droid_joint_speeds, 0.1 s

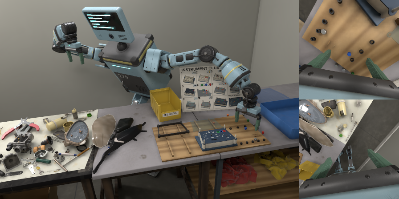R joints 149 40 -71 108 -57 115 -100, 393 -179 376, 0 0 -100, 0 -100 0, 110. L joints 58 114 -94 60 -27 56 -91, 82 834 46, -1 0 -100, -26 -97 0, 109. Torso joints 326. Base. Camera 1243 1065 792, -70 -55 -46, -59 81 -7

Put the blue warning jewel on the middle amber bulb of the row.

[0.00, 0.00, 0.00, 0.00, 0.00, 0.00, 0.00, 0.00, 0.00, -0.01, -0.01, 0.00, 0.00, -0.01, 0.00, 0.34, 0.000, 0.000, 0.000, 0.00]
